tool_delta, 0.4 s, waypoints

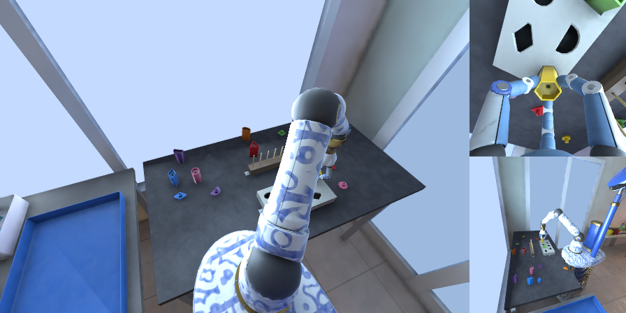R 361 701 519, 1 100 -1, -37 2 93, 31, tips 0 -24 146, 21 12 146, -20 12 145. Base. Camera 802, 0 75 66, 100 0 0

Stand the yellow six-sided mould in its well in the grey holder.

R500501525500500500485t500511495i486492493m513492494 B500500500
